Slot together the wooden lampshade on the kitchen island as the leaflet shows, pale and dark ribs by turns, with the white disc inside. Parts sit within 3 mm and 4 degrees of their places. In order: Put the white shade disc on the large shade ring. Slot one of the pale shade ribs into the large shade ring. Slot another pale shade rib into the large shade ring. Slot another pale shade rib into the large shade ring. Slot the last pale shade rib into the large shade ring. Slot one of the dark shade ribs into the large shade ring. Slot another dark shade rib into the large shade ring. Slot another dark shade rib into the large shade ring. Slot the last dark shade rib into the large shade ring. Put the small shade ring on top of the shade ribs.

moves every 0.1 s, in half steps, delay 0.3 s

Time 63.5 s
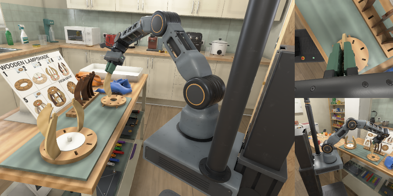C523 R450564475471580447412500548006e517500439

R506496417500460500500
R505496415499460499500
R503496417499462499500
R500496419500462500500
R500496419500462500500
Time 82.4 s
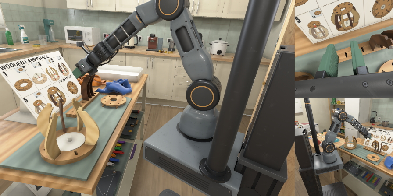C523 R417562453426563524531500595026e519486413

R498556537499498490500
R501560513500500494500
R500552503
R500530500
R500510500
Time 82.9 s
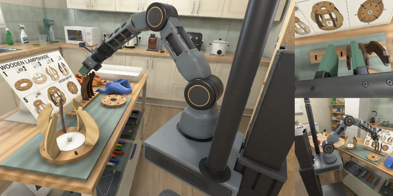C523 R416568477432573509514501599026e511496427

hold
hold
R500500500500500500474
hold
hold
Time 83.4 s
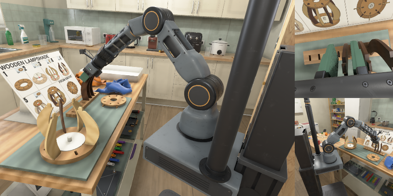C523 R416575477432573509514500599026e509498429

hold
hold
hold
hold
hold
hold
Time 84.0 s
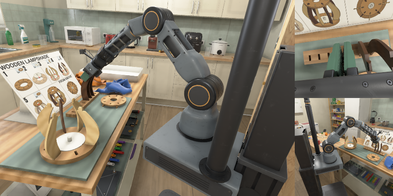C523 R416575477432573509514500599006e509498429

hold
R500468500
R500440494500502503500
R508438476502512511500
R517460458505522517500
R521480452506532516500
R523492453504536510500
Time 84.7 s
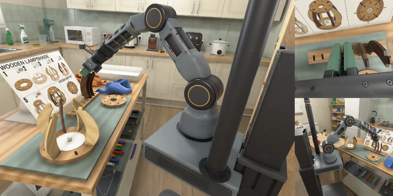C523 R416567476431572511516500599006e511496427

R525500456502538506500
R524502457501538504500
R524504460500540500500
R522506462499540496500
R524506460496538493500
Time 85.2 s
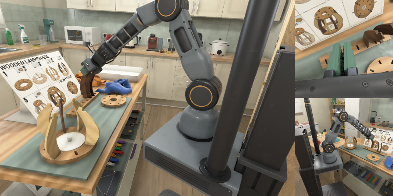C523 R422563464431563535545500589006e519486415

R523502463493538493500
R523504463491538492500
R522502462489536491500
R521500460491536492500
R521500460492538494500
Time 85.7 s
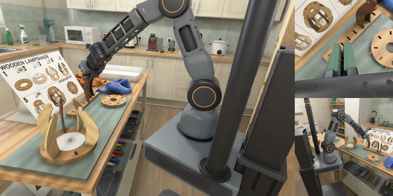C523 R428564454450567555574500567006e521484406

R519500461496538498500
R519498461500538500500
R521496460500540500500
R521496460500540500500
R518498460500540500500
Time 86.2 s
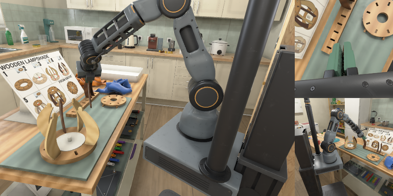C523 R434564444472573562591500542006e519484401

R517496458500540500500
R517498458500540500500
R518498457500540500500
R517498456500540500500
R514498455499538499500
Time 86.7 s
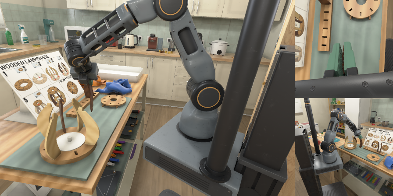C523 R439563431498573568600501502006e515486397

R513498454499538499500
R511498452500540500500
R513500451501540499500
R513502451501540499500
R511502450500538500500
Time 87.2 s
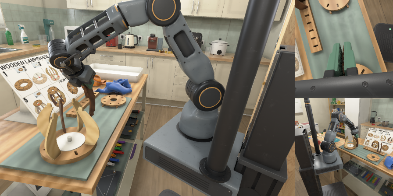C523 R443563419523573564594500466006e509490393

R509504447500540500500
R509508447500540500500
R507512448500538500500
R505520458500530500500
R505530469500522500500
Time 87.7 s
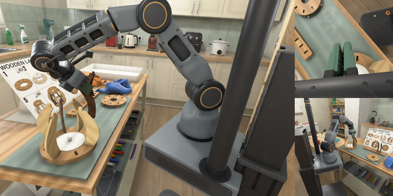C523 R446563405545573552575500434006e502495389

R502522485497512500500
hold
hold
hold
hold
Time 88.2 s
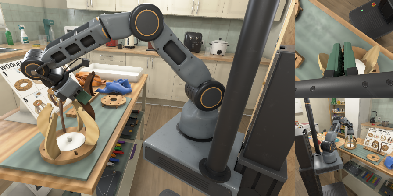C523 R447568396555573541560500420006e498500387

R501502501
R501506504
R501510504
R501512504
R501512501
R500512500
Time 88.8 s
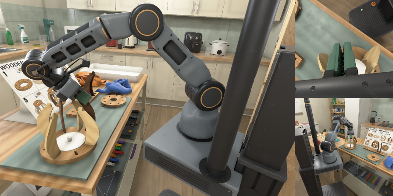C523 R448569397554573541560500420006e498500388

R500510500
R500510500
R500512500
R501512501503500500500
R501510501
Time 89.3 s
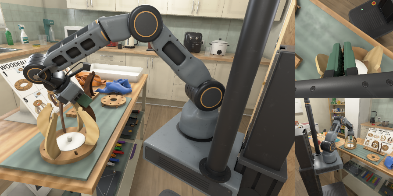C523 R448572397555573540560499420006e497501388

R501510501
R500512503
R500512503
R500500500500500500500
hold
